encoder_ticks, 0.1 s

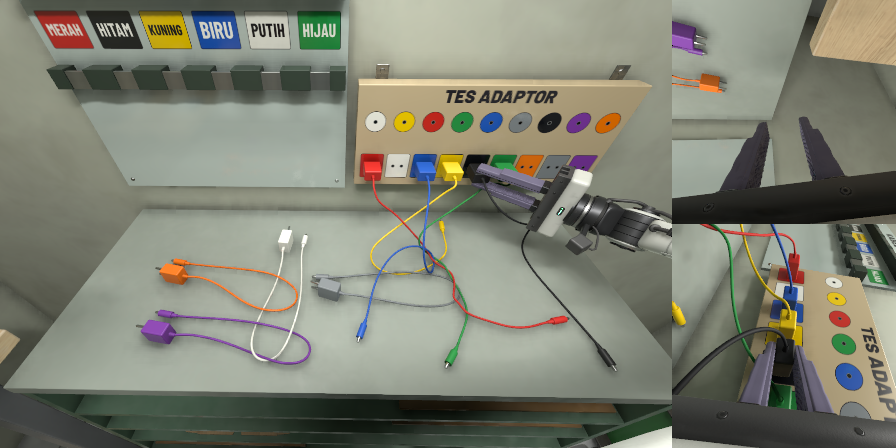R joints 16 79 -39 74 18 50 147, 559 -461 159, 82 58 0, 0 0 100, 23. L joints 83 90 -73 132 -116 66 -130, 483 370 215, 70 2 -71, -4 100 0, 40. Torso joints 377. Base. Head -16 43. Camera 147 -22 502, 70 -20 -68, -28 -96 0
2231,2944,1601,2886,2255,2619,3717,23,2995,3068,1219,3550,730,2805,566,40,377,0,0,2048,1866,2538

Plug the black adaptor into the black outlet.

2269,2918,1594,2858,2214,2611,3747,0,2994,3061,1218,3545,728,2806,565,40,377,0,0,2048,1868,2537
